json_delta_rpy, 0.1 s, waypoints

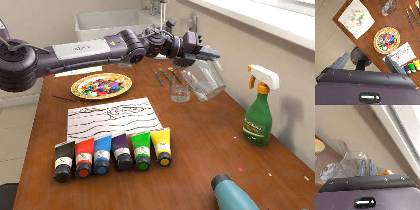R 486 -759 219, 66 -69 -30, -26 -59 77, 10. L 506 -83 395, 0 0 -100, 0 -100 0, 110. Camera -305 -1023 508, 75 45 -49, 50 -87 -3

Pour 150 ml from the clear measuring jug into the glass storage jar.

{"right": {"position": {"x": -4.7, "y": -5.2, "z": -4.9}, "rotation": {"roll": 3.7, "pitch": -1.9, "yaw": -0.1}, "grip": 0.00}, "left": {"position": {"x": 0.2, "y": 0.8, "z": -0.3}, "rotation": {"roll": -0.1, "pitch": -0.1, "yaw": 0.0}}}
